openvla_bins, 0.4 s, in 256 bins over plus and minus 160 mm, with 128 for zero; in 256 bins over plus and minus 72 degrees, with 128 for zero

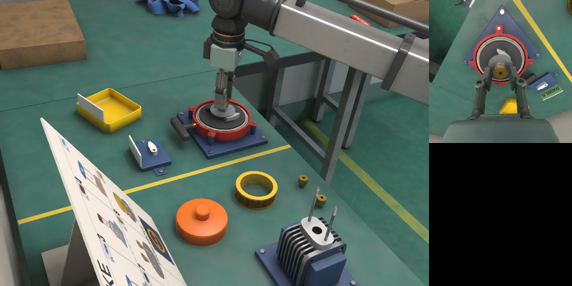R 20 -100 1025, -6 78 62, -32 57 -76, 33. Base. Camera 643, 6 -78 -62

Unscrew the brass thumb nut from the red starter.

128 128 128 123 195 181 89 128 128 128
